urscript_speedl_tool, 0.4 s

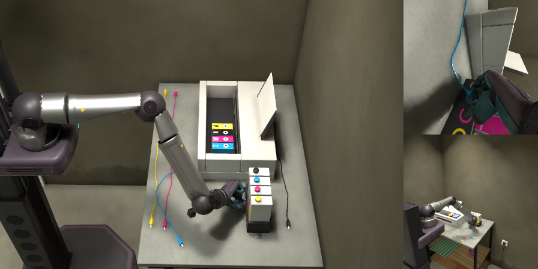R 148 1410 994, 73 68 -1, 2 0 100, 0, tips 18 35 105, 19 56 109, 7 45 63, -10 43 56, -22 42 51. Base. Camera 1448, 0 73 69, 100 0 0

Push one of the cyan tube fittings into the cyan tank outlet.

speedl(in_tool([-0.005, 0.010, 0.008, 0.00, 0.00, 0.00]), a=5)
rq_move(255)
set_thumb([0.000, -0.003, 0.005])
set_index([0.000, 0.000, 0.000])
set_middle([0.000, 0.000, 0.000])
set_ring([0.000, 0.000, 0.000])
set_little([0.000, 0.000, 0.000])
set_base([0.000, 0.000, 0.000])
